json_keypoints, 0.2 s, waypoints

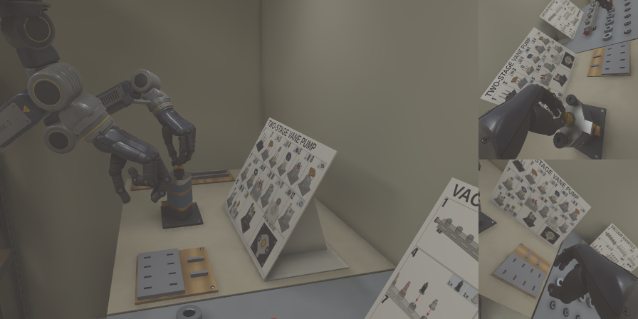R 346 -254 1051, 0 0 -100, 100 0 0, 36, tips 15 21 124, 23 72 125, 6 73 125, -10 40 66, -21 39 60. L 442 89 1020, 1 -2 -100, -70 71 -2, 6, tips 15 -37 125, 24 -58 126, 6 -57 125, -10 -40 66, -22 -39 59. Base. Camera 379 -959 1308, 21 94 -27, 97 -22 -2
{"right": {"points": [346.0, -253.6, 1171.2, 318.2, -253.7, 1051.1, 374.5, -253.5, 1051.3], "thumb": [15.1, 21.2, 123.9], "index": [23.5, 72.4, 125.1], "middle": [6.1, 72.5, 124.9], "ring": [-9.9, 40.3, 66.1], "little": [-20.9, 39.4, 59.6]}, "left": {"points": [440.2, 90.4, 1140.2, 432.4, 97.9, 1020.0, 450.8, 79.2, 1020.5], "thumb": [15.5, -36.6, 124.5], "index": [23.7, -58.5, 125.7], "middle": [6.4, -57.1, 125.0], "ring": [-9.7, -40.2, 66.0], "little": [-21.5, -39.5, 59.3]}, "base": [0.0, 0.0, 0.000]}

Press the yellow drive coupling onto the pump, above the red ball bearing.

{"right": {"points": [346.7, -253.2, 1171.0, 318.8, -253.3, 1050.9, 375.3, -253.1, 1051.0], "thumb": [15.0, 21.4, 123.8], "index": [24.1, 72.0, 125.1], "ring": [-9.9, 40.4, 65.9], "little": [-20.7, 39.4, 59.7]}, "left": {"points": [440.3, 90.3, 1144.8, 431.0, 99.7, 1024.8, 448.7, 81.5, 1024.7], "thumb": [15.0, -35.9, 123.8], "index": [23.6, -57.8, 125.7], "middle": [6.5, -57.1, 124.9], "ring": [-9.7, -40.2, 66.1], "little": [-21.4, -39.6, 58.6]}}
